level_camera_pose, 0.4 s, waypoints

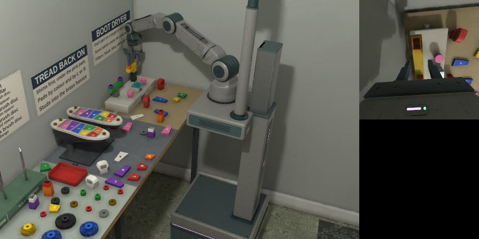R -258 1000 2298, -1 100 -1, 94 0 -34, 46. Base. Camera 1174, 2 52 85, 100 -3 0
R435750824499600499594500466046 B500500500

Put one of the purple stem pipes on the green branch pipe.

R440738805500600499599500487046
